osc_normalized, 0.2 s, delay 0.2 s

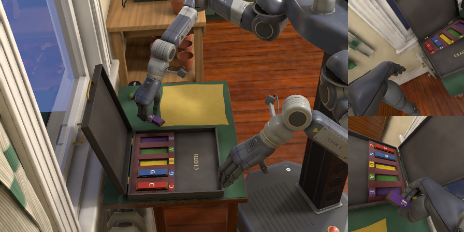R 554 -169 81, 0 0 -100, 84 55 0, 21, tips 15 28 124, 24 64 125, 6 63 125, -10 42 56, -22 42 51. L 421 294 205, 0 0 -100, -98 18 0, 96, tips 15 12 123, 21 -106 124, 4 -106 125, -13 -107 122, -28 -104 102. Base. Camera 796 981 1092, -21 -73 -66, -94 32 -6

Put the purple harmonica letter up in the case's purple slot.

[0.014, 0.074, -0.003, 0.001, 0.003, 0.228, 0.88, 0.000, 0.000, 0.000, 0.000, 0.000, 0.000, 0.000, 0.000, 0.000, 0.000, 0.000, 0.000, 0.000, 0.000, 0.000, 0.000, 0.000, 0.000, 0.000, 0.000, 0.000, -1.00, 0.000, 0.000, 0.000, 0.000, 0.000, 0.000, 0.000, 0.000, 0.000, 0.000, 0.000, 0.000, 0.000, 0.000, 0.000, 0.000, 0.000, 0.000]
